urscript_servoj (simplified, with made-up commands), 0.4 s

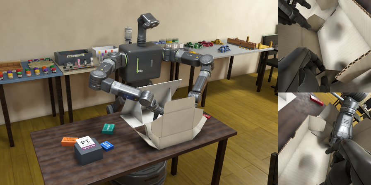R joints 89 43 -100 91 113 -46 -50, 499 -119 103, 7 1 -100, 11 99 2, 61, tips 15 -5 125, 15 98 125, 6 44 75, -10 40 67, -22 39 60. L joints 95 25 -122 86 88 -17 -23, 545 36 39, 33 5 -94, -16 99 -1, 0, tips 15 -35 107, 19 -49 108, 7 -45 59, -10 -43 56, -22 -41 51. Torso joints 270. Base. Camera 1576 -886 885, -80 45 -40, 48 88 3
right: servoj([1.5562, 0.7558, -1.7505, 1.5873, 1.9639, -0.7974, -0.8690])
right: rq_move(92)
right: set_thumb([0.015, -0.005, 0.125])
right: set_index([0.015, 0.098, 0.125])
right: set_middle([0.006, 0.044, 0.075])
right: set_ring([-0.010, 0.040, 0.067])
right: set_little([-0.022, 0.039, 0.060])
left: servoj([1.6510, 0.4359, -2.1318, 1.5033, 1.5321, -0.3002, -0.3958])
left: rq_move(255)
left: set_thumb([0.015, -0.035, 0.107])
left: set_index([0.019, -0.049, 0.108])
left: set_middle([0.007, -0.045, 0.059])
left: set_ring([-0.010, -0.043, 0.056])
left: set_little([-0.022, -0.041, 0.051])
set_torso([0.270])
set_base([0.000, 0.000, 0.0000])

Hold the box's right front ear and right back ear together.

right: servoj([1.5384, 0.9612, -1.7666, 1.7867, 1.8324, -0.6215, -0.7760])
right: rq_move(163)
right: set_thumb([0.016, 0.013, 0.110])
right: set_index([0.016, 0.077, 0.108])
right: set_ring([-0.010, 0.040, 0.066])
left: servoj([1.6222, 0.4367, -2.1199, 1.4816, 1.5935, -0.3065, -0.4639])
left: set_thumb([0.021, -0.057, 0.093])
left: set_index([0.024, -0.031, 0.092])
left: set_middle([0.006, -0.045, 0.064])
left: set_ring([-0.010, -0.043, 0.055])
left: set_little([-0.021, -0.041, 0.051])
